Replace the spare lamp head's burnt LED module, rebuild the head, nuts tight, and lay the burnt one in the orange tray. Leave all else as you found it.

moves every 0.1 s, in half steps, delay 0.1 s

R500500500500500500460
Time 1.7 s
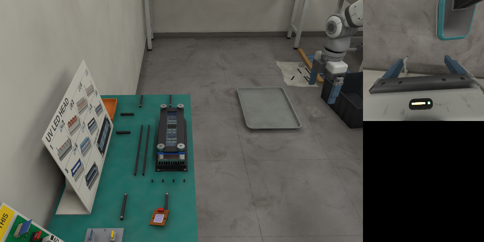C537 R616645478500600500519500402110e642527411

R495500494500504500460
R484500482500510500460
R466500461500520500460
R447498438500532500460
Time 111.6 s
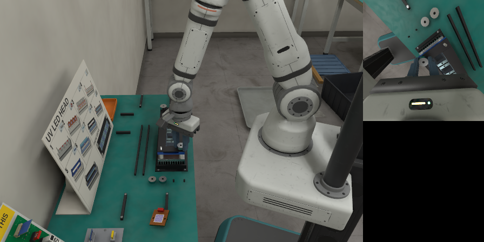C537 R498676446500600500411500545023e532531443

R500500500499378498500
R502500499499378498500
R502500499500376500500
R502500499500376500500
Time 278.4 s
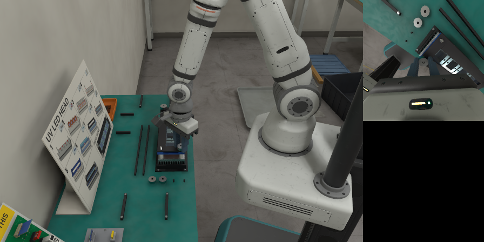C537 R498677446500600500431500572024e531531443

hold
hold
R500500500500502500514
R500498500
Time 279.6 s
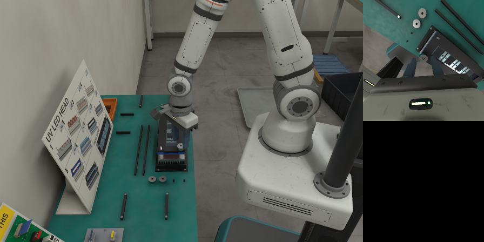C537 R498671446499600500432500573038e537529443

R466500463500402500500
R453500448500394500500
R448500439500390500500
R449502441500390500500
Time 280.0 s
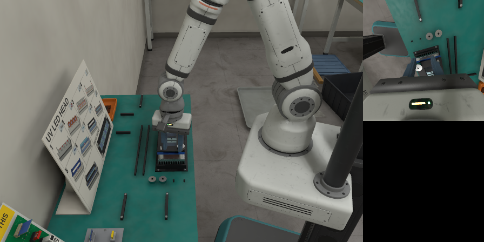C537 R490670437500600500400500509038e535530439

R461510455500390500500
R475520471500390500500
R490540488499392498500
R497560497499392498500
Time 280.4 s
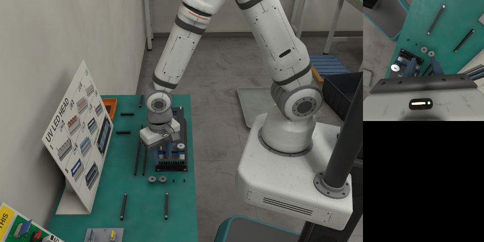C537 R483674429500600500424500434038e528533434

R500570500498396501500
R500566500498406501500
R503548500500430500500
R500530500500454500500
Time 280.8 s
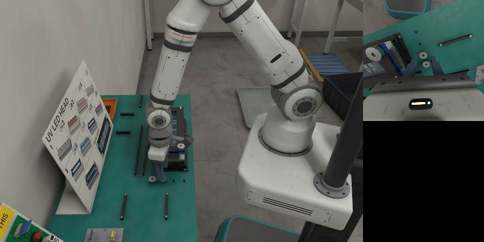C537 R483687428500600500486500401038e517541432

R500512500500478500500
hold
R500500500
R500500500500500500500
hold
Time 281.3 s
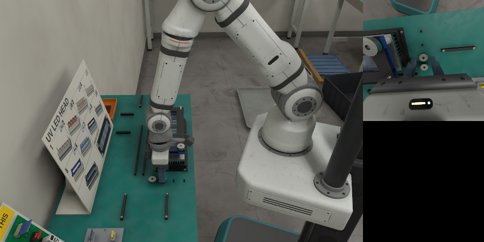C537 R483690428500600500500500400038e513544432

hold
R500506500
R500516500
R500524500
R500528500
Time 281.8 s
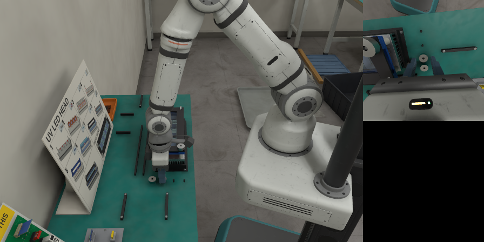C537 R483692428500600500500500400038e512545432

R502524499
R500516500
R500508500
hold
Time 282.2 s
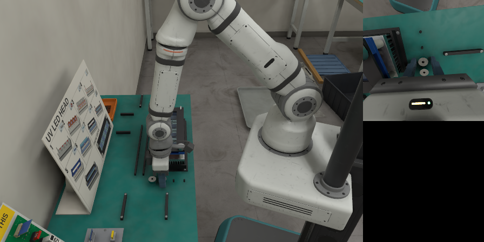C537 R483696428500600500500500400038e508549431

hold
hold
hold
R500500500500500500462
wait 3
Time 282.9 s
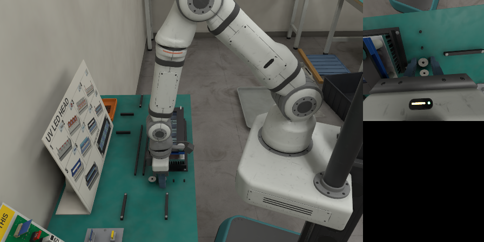C537 R483697428500600500500500400032e508549431

hold
hold
R501496502
R501486502
R500468500
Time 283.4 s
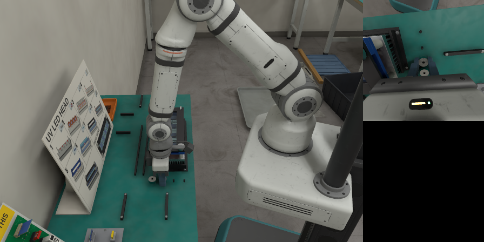C537 R483697428500600500500500400023e508549432

R500446500
R500424500500494500500
R500406500500484500500
R502404509500464500500
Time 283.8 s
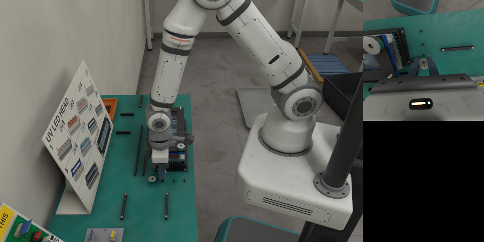C537 R483686429500600500502500400023e517541432

R505412522500440500500
R509430547500422500500
R515452579500410500500
R522476608500404500500
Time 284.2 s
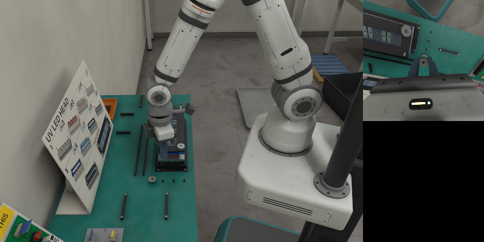C537 R484668433500600500541500409023e533531436

R526492625502404499500
R527500632502406499500
R528502637502406499500
R529502638501404502500
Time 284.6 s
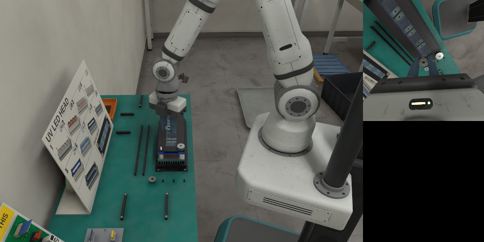C537 R488665455500600499586500448023e538528448

R529502638501402502500
R528500637503404500500
R526500625502410499500
R522502602502424499500
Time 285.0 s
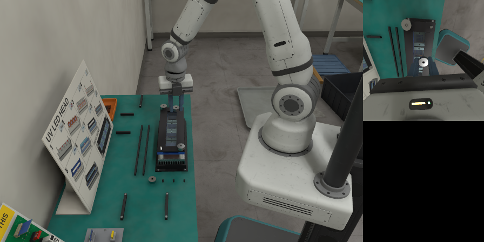C537 R495665487500600499597500524023e540530461

R515502569501446502500
R507502542501468502500
R503500519
R500500506502496499500
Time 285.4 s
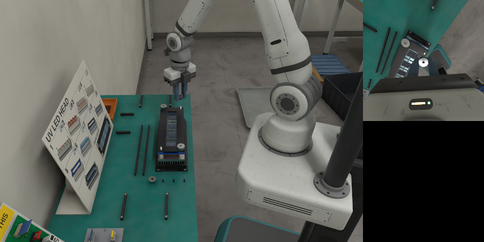C537 R498665503500600500579501561023e541532469

hold
hold
hold
hold
hold
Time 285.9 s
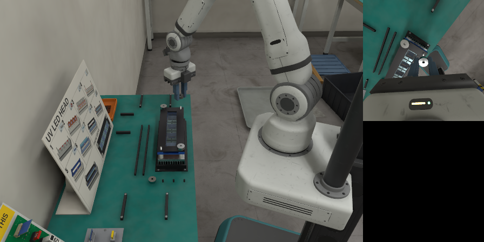C537 R498665503500600500578500562023e541532469

R500510500
R500522500
R500536500
R502542499
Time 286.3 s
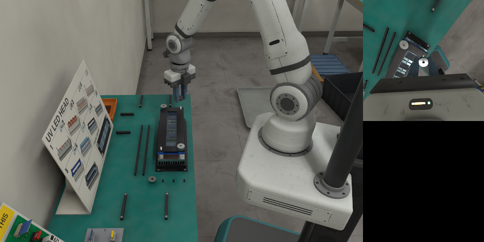C537 R498668503500600500578500562023e540533470

R502534499
R500522500
R500510500
hold
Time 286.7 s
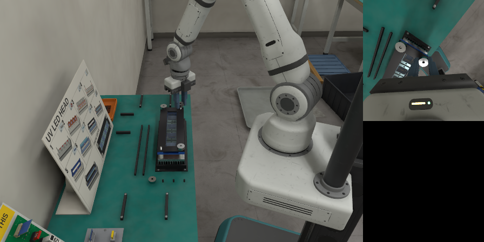C537 R498674503500600500578500562023e535536474

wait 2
R500502500
R500506500501504502500
R500508500500516500500
R501504502500536500500
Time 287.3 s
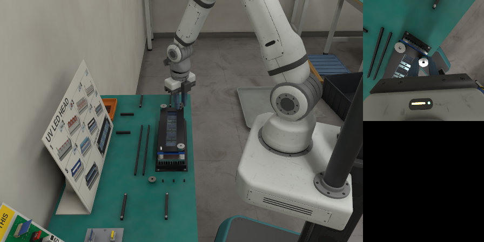C537 R498675503500600500578500562023e535537474

R500500503500572500500
R501500502500606500500
R501500502500620500500
R501500502500624500500
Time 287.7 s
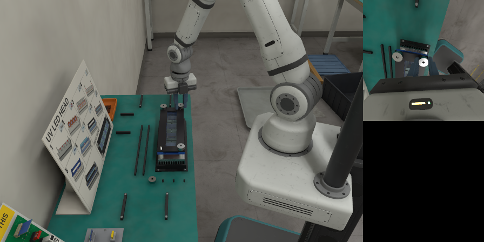C537 R498676503500600500598500518023e534537474

R501500502500624500500
R501500502500624500500
R501500502500624500500
R501500502500624500500
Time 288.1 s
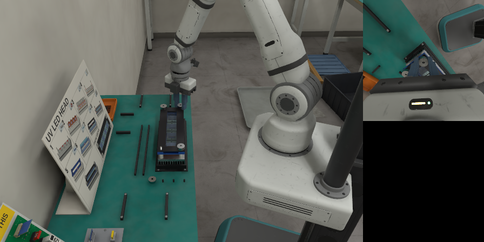C537 R498676503500600500582500443023e535537474

R501500502502624499500
R501500502502624499500
R501500502500624500500
R500500500500622500500
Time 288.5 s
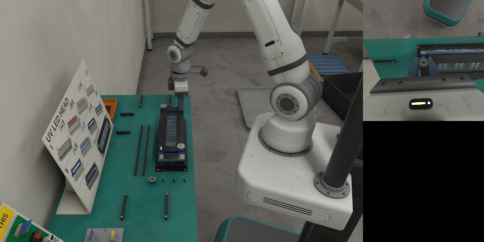C537 R498676503500600500495500400023e534537474

R500500500500622500500
R500500500500622500500
R500500500500624500500
R500500500500624500500
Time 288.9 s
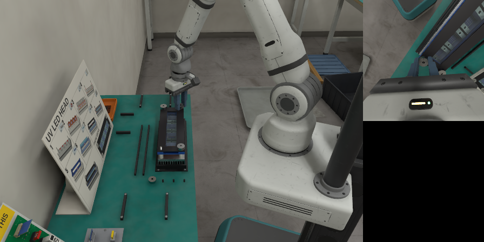C537 R498676503500600500426500432023e534537474

R500500500500622500500
R500500500500622500500
R500500500500622500500
R500500500500622500500
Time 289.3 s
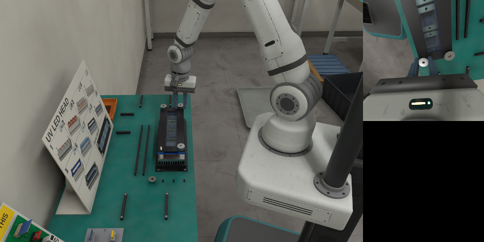C537 R498676503499600500404499526023e534537474

R500500500500622500500
R500500500500620500500
R500500500500606500500
R500500500500586500500
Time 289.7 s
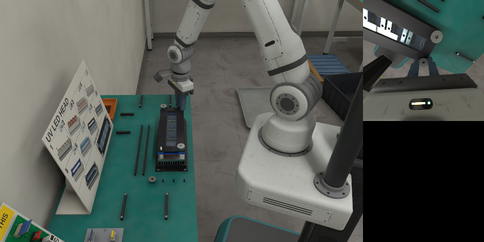C537 R498676503500600500459499591023e534537474

R500500500500550500500
R500500500500520500500
hold
hold
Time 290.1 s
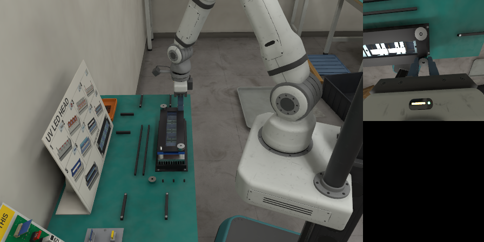C537 R498676503500600500499500600023e534537474

R500500500499482498510
R500500500499460498509
R500500500500426500500
R500500500500396500500
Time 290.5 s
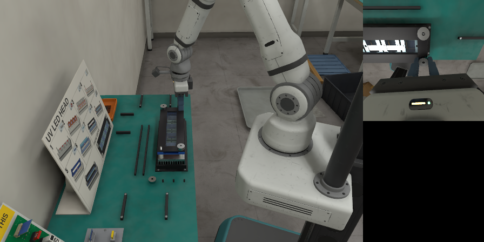C537 R498676503500600500486500599023e534537474

R500500500500382500500
R500500500498378501500
R501500502497378500500
R501500502500378500500
